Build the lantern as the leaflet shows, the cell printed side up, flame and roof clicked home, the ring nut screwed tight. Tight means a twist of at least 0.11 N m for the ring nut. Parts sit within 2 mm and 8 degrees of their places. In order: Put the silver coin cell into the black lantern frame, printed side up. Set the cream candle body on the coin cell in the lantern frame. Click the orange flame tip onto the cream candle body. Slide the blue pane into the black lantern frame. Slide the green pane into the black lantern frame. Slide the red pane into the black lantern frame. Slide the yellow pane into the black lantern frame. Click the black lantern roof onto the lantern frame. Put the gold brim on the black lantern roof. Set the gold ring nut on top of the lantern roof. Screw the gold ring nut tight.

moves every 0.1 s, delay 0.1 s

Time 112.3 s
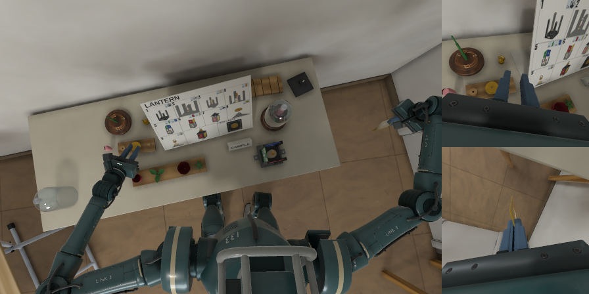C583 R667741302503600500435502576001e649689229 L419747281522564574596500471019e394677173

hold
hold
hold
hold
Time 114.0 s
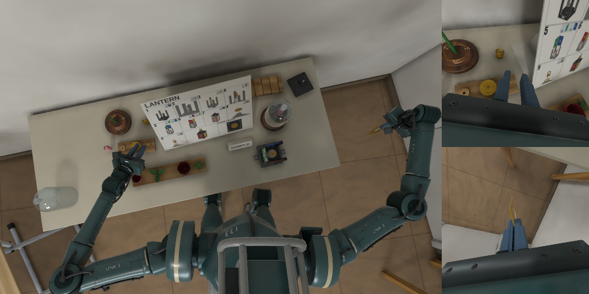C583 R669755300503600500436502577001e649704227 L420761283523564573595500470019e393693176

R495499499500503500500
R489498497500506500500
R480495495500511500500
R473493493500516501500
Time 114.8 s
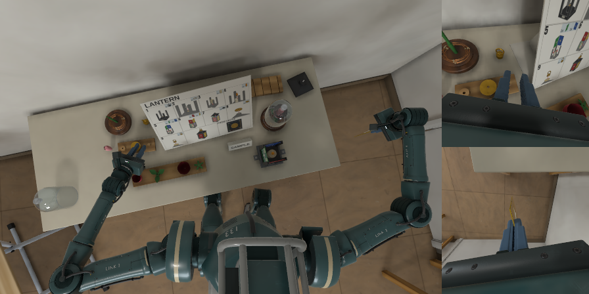C583 R654752297502600499461502592001e652704222 L420762283523564573595500470019e393693176

R467491492500519501500
R467492492500520501500
R467492492499520501500
R467492493499519500500
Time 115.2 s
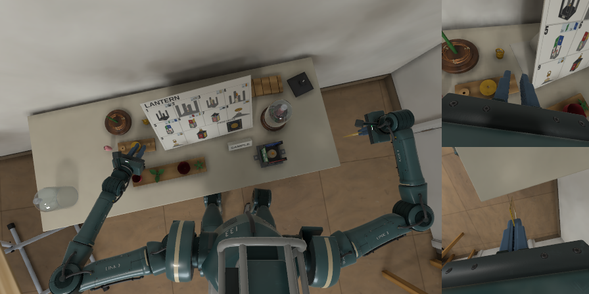C583 R642749294502600499485501599001e653703220 L420762283523564573595500470019e393693176

R467492493499519500500
R467491492499519500500
R467491492500519501500
R466492492500519501500e497493505
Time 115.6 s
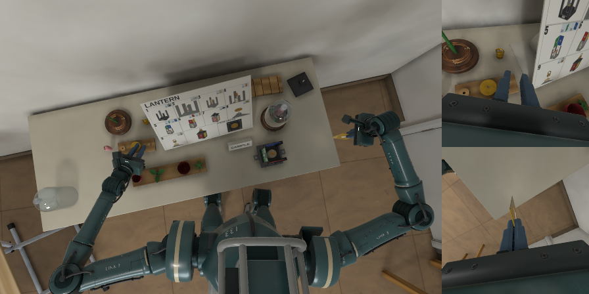C583 R626745290501600498517501599001e652702221 L420762283523564573595500470019e393693176

R467492492500519500500
R467492492499519500500
R467492492499520500500
R467492493499520500500
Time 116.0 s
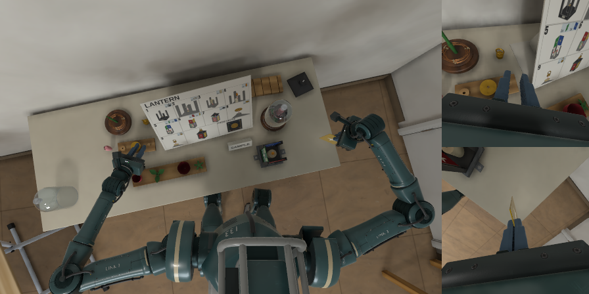C583 R612742286501600499543501590001e651700224 L420762283523564573595500470019e393693176

R467491493500519500500
R467491492500519500500
R467492492500519500500
R467492492499519500500
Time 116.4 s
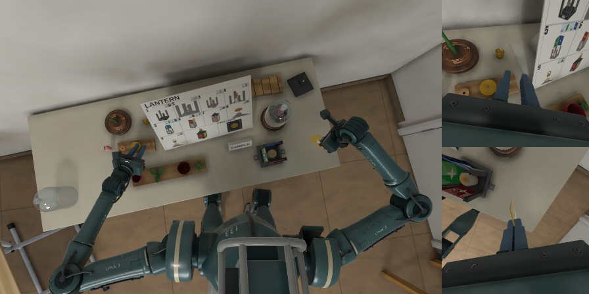C583 R599738284500600499564500577001e648698229 L420762283523564573595500470019e393693176

R467492492499519500500
R467491492500519500500
R467491492500519500500e487489514
R467492493500519500500e485488515
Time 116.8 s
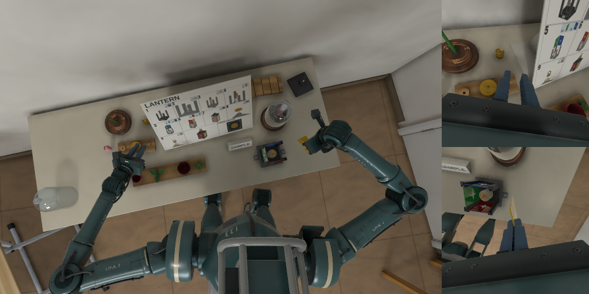C583 R585735280500600499583500556001e643695235 L420762283523564573595500470019e393693176

R469493493500518500500e485489514
R473496493500516500500
R480501495499512500500
R487506497499508500500
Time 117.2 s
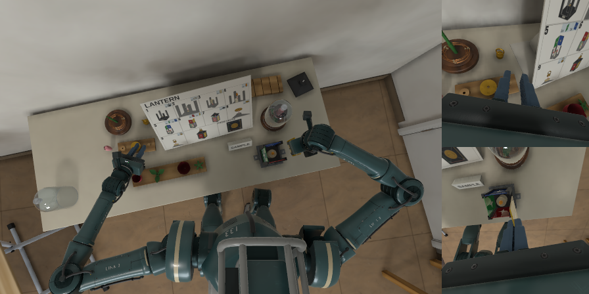C583 R571732277500600500596500529001e636690241 L420762283523564573595500470019e393693176

R494510499500504500500
R498511500
R500507500
hold
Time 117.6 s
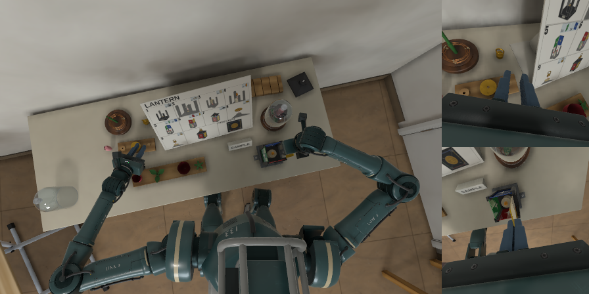C583 R567735276500600500598500522001e635691243 L420762283523564573595500470019e393693176

hold
R501504500500501500500
R501507500501501499500
R501509500
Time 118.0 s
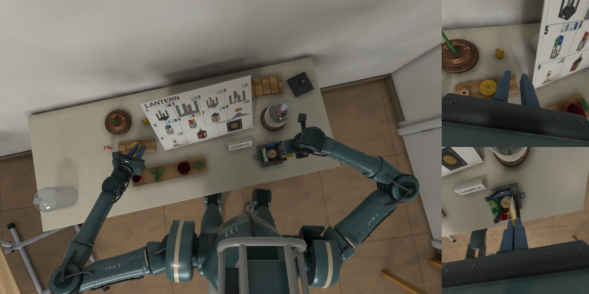C583 R567736276500600500598500521001e635692243 L420762283523564573595500470019e393693176

R500509500
R500509500
R500508501
R500507500
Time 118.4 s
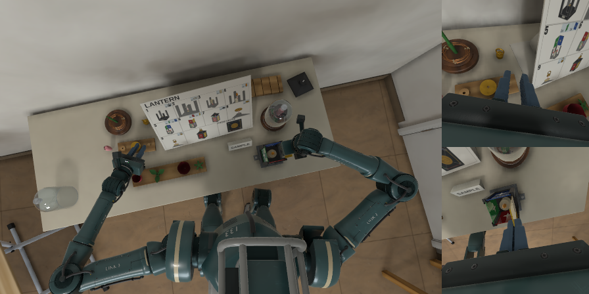C583 R567741276501600501598499521001e635693243 L420762283523564573595500470019e393693176

R500506500
hold
R500501500
hold
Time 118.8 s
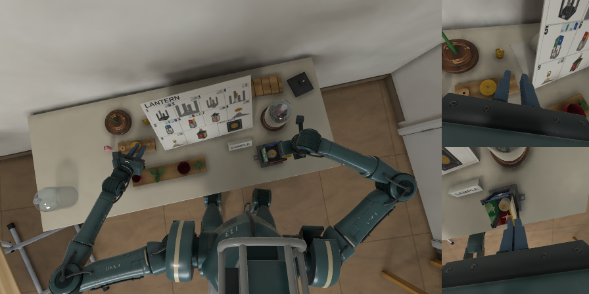C583 R568743276501600501598499521001e635694243 L420762283523564573595500470019e393693176

hold
R500507500
R500515500
R500524500
R501531500500501499500
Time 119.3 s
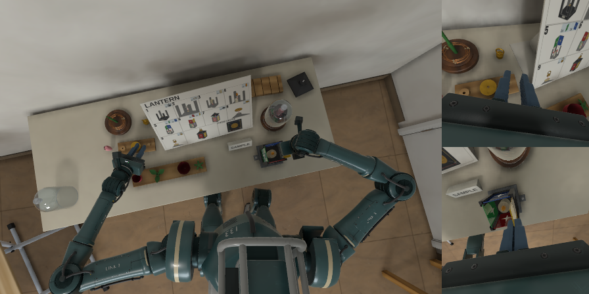C583 R567747276501600501598499521001e636696244 L420762283523564573595500470019e393693176

R500534500
R500532500
R500526500
R500519500
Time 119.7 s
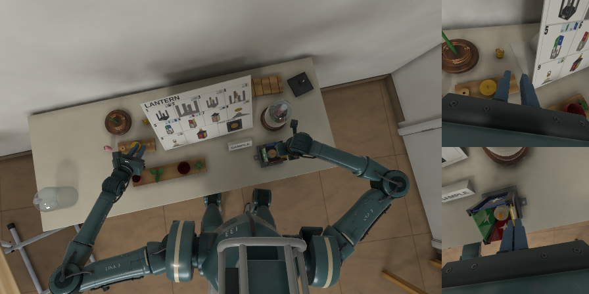C583 R567760276501600501598499521001e636702244 L420762283523564573595500470019e393693176

R500513500
R500509500e500499500
R500505500e500497500
hold
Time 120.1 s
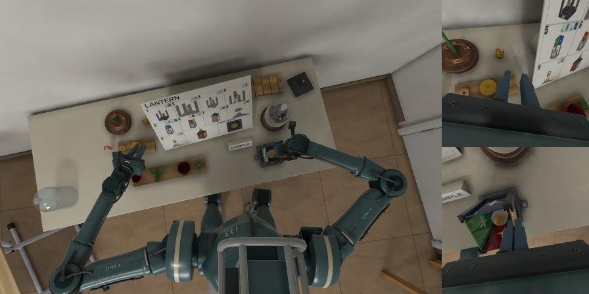C583 R567765276501600501598499521001e636704245 L420762283523564573595500470019e393693176

hold
hold
R500502500500500500512
hold
hold
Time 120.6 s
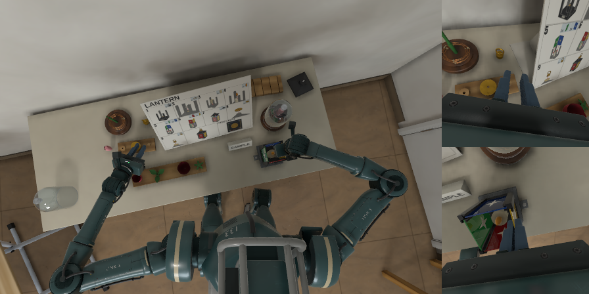C583 R567766276501600501598498521006e636704245 L420762283523564573595500470019e393693176

hold
R500496500
R501488500
R503479502501500500531
